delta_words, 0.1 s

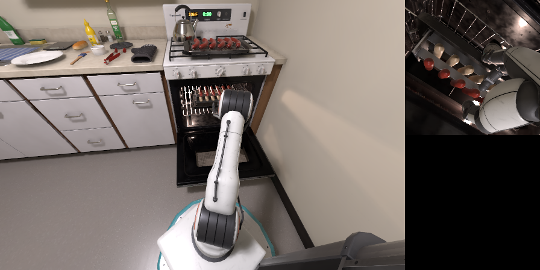R 149 568 931, -11 -51 85, -7 86 51, 70, tips 27 70 171, 35 189 153, 6 133 178, -23 190 153, -41 114 155. Base. Head -40 46. Camera 1253, 0 72 70, 100 0 0

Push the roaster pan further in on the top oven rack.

R left 3 up 2 away 28 tipaway 1 open 2t500500500i501505496m500500500r500499501l500500500 B500500500
